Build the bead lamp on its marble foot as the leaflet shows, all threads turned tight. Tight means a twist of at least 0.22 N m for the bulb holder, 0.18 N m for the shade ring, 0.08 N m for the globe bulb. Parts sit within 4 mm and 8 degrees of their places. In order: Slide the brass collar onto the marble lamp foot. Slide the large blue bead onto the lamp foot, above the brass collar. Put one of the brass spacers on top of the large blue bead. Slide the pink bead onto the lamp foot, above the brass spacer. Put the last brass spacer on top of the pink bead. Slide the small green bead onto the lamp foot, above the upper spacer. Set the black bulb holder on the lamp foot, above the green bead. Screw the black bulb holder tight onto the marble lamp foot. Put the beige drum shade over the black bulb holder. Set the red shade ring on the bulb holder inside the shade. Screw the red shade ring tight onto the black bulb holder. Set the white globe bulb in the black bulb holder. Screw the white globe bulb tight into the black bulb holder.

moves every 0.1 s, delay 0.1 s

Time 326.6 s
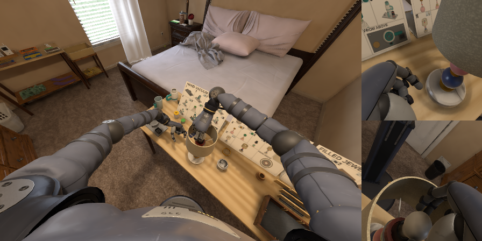C553 R529640328500600500442500419045t515517624i524577625m506577625r490541566l479540559e589590290 L500680344525573437416485448040t515491625i515416625m506457574r490460566l479461560e433602306

Rt499500500i500499500m500499500 L516525482501477491500
Rt500506499i500499499m500499499 L515525482502477492500
Rt501512498i499496499m500496498r500500497l500500497 L515525483502477492500e492526466
Rt501515498i499494499m500494498 L514524486502477493500
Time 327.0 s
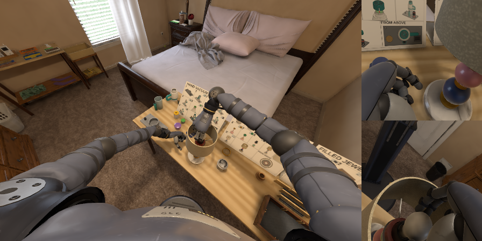C553 R529640328499600500443500418041t515517624i524573625m506574625r490541566l479540559e589590290 L508691338553569451437494423040t515491625i515416625m506457574r490460566l479461560e425613293

Rt501513498r500500497 L514523488501478494500
Rt501514498i500493499m500493499r500500497l501500498 L514519490500483495500
Rl501501498 L515515491500489497500
Rr500500497l500501498 L517510493
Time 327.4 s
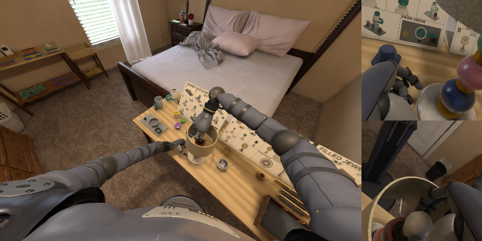C553 R529640328500600500443500418038t515519624i524573625m506573625r490540562l479540556e589590290 L514701333572564471463499407040t515491625i515416625m506457574r490460566l479461560e427624278

Rr500500497l500500498 L517509494
L512508496
Rr500501498l500501498 L506507498
L501506499
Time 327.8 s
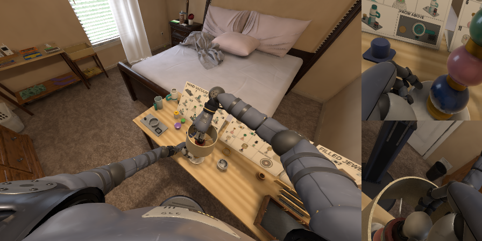C553 R529640328500600500443500418038t515519624i524572625m506573625r491540559l479540553e588590290 L521705331573563474467500406040t515491625i515416625m506457574r490460566l479461560e435627274

L500506499
Rr499501499l500501499
hold
Lt497499500i498500500
